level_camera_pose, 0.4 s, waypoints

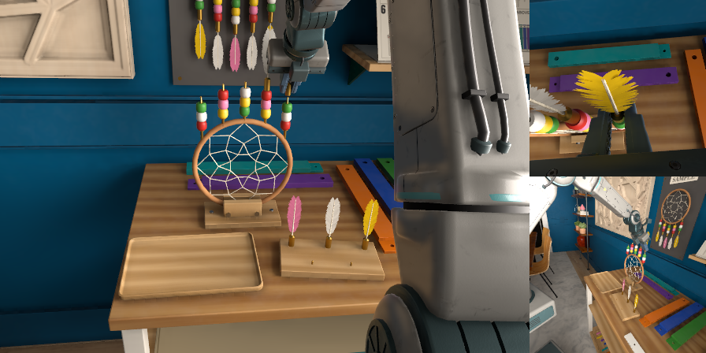R 63 263 889, -8 79 61, 99 0 14, 12. Base. Camera 590, 2 48 88, 100 -5 0
R516566472492579561599500514012 B500500500

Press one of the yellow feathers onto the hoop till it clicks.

R516568472492579561599500514000
